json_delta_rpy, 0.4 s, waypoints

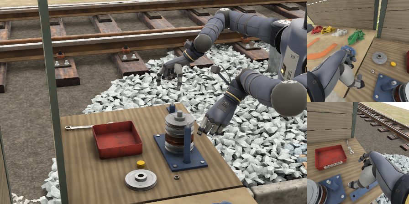R 538 -204 202, 24 36 -90, 83 -56 0, 52, tips 15 0 124, 15 91 124, 6 43 75, -10 40 66, -21 39 59. L 461 194 203, 36 -25 -90, -56 -83 0, 29, tips 16 -16 107, 16 -77 108, 6 -43 74, -10 -40 66, -21 -39 59. Base. Camera 714 1505 929, -6 -90 -42, -100 7 -1

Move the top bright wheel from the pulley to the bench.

{"right": {"position": {"x": -10.2, "y": 89.7, "z": -1.4}, "rotation": {"roll": -0.1, "pitch": 0.0, "yaw": 0.0}, "grip": 0.24, "thumb": {"thumb_x": 1.7, "thumb_y": 25.2, "thumb_z": -11.4}, "index": {"index_x": 1.7, "index_y": -20.3, "index_z": -10.1}, "middle": {"middle_x": 0.1, "middle_y": 0.2, "middle_z": -2.2}, "ring": {"ring_x": 0.0, "ring_y": 0.0, "ring_z": -0.1}, "little": {"little_x": 0.1, "little_y": -0.4, "little_z": -0.4}}, "left": {"position": {"x": 0.6, "y": 0.9, "z": -0.5}, "rotation": {"roll": -0.1, "pitch": 0.0, "yaw": 0.0}, "thumb": {"thumb_x": -0.8, "thumb_y": 0.4, "thumb_z": -0.1}, "index": {"index_x": -0.1, "index_y": 0.1, "index_z": 0.0}, "middle": {"middle_x": 0.0, "middle_y": -0.2, "middle_z": -0.2}, "ring": {"ring_x": 0.0, "ring_y": -0.1, "ring_z": -0.4}, "little": {"little_x": -0.7, "little_y": 0.0, "little_z": -0.5}}}
